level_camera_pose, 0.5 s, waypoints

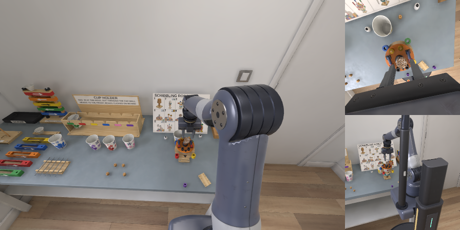R 86 555 477, 1 100 1, 100 -1 -1, 41. Base. Camera 1528, 0 65 76, 100 0 0
R522639369501600501600499499041 B500500500

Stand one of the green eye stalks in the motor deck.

R541637383500600501600500498022 B501500500
